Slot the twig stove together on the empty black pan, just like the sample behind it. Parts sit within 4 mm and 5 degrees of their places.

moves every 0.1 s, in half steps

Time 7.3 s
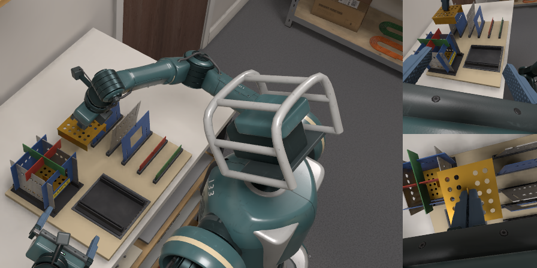C551 R459796487466592521552500586001e529773524 L464786409515538591586540469110e494825333

R565512414e504452502
R565530414e498456494
R563546418e493470486
R555562428
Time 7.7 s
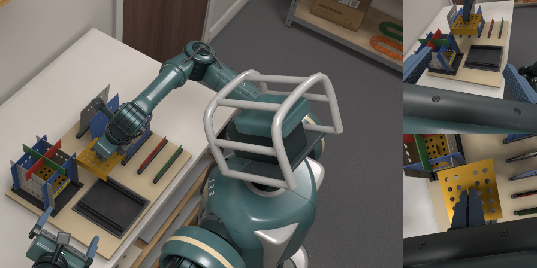C551 R473804469466592521552500586001e529764523 L464786409515538591586540469110e494825333

R546578440
R533590456
R521592471
R511572485
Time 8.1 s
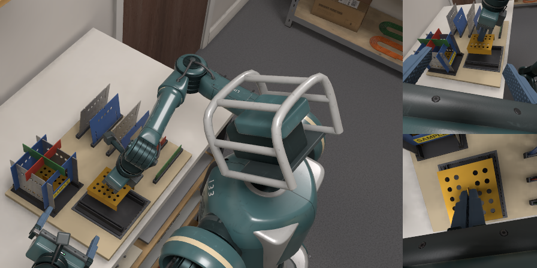C551 R479824460467592521552500586001e526773519 L464786409515538591586540469110e494825333

R504546495
R502522499
hold
hold
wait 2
